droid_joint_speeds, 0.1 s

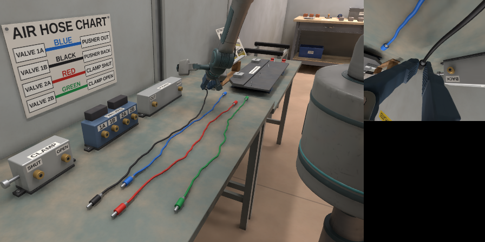R joints 6 70 89 24 -27 -3, 763 -129 928, 68 -27 -69, 46 88 11, 14. Torso joints 412. Base. Camera -148 726 1346, 71 -56 -44, -62 -79 0

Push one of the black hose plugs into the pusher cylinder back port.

[0.13, 0.01, -0.02, -1.27, 0.07, 0.46, 1.00, 0.000, 0.000, 0.000, 0.00]
